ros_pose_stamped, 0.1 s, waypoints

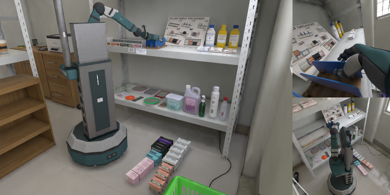R -115 -654 1008, 34 -80 -49, -92 -39 0, 32, tips 15 23 124, 24 70 125, 7 70 125. Base. Camera -1555 553 1253, 74 -54 -40, -59 -80 -1
pose: {position: {x: -0.1151, y: -0.6544, z: 1.0076}, orientation: {x: 0.718, y: -0.478, z: 0.421, w: 0.279}}
gripper: {position: 0.0322}
thumb: {thumb_x: 0.0151, thumb_y: 0.0229, thumb_z: 0.1241}
index: {index_x: 0.0238, index_y: 0.0703, index_z: 0.1253}
middle: {middle_x: 0.0067, middle_y: 0.0700, middle_z: 0.1252}
base: {forward: 0.0000, left: 0.0000, turn_left: 0.000}

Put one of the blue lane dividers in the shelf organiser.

pose: {position: {x: -0.1152, y: -0.6545, z: 1.0074}, orientation: {x: 0.718, y: -0.480, z: 0.420, w: 0.280}}
gripper: {position: 0.0218}
thumb: {thumb_x: 0.0151, thumb_y: 0.0279, thumb_z: 0.1241}
index: {index_x: 0.0238, index_y: 0.0653, index_z: 0.1253}
middle: {middle_x: 0.0067, middle_y: 0.0650, middle_z: 0.1252}
base: {forward: 0.0000, left: 0.0000, turn_left: -0.001}
